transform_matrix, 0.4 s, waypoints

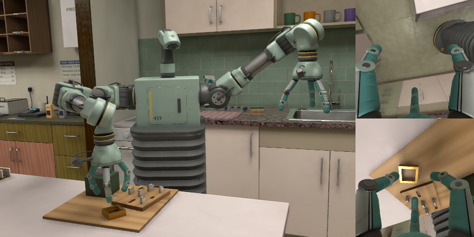R 603 -133 77, -3 3 -100, -98 -18 3, 75, tips 0 -46 147, 39 23 147, -39 23 146. L 396 494 289, 0 0 -100, 0 -100 0, 142, tips 0 82 147, 71 -41 147, -71 -41 147. Camera 1620 144 463, -98 -7 -16, -6 100 -3
right matrix: 0.177 -0.984 -0.032 0.603 -0.983 -0.178 0.031 -0.133 -0.036 0.026 -0.999 0.077; gripper: 0.075; thumb: 0.000 -0.046 0.147; index: 0.039 0.023 0.147; middle: -0.039 0.023 0.146
left matrix: 1.000 0.001 -0.002 0.396 0.001 -1.000 -0.002 0.494 -0.002 0.002 -1.000 0.289; gripper: 0.142; thumb: 0.000 0.082 0.147; index: 0.071 -0.041 0.147; middle: -0.071 -0.041 0.147

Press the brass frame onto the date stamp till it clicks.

right matrix: 0.126 -0.992 -0.001 0.620 -0.992 -0.126 0.000 -0.125 0.000 0.001 -1.000 0.056; index: 0.040 0.023 0.147; middle: -0.040 0.023 0.146
left matrix: 1.000 0.000 -0.002 0.396 0.000 -1.000 -0.002 0.494 -0.002 0.002 -1.000 0.289
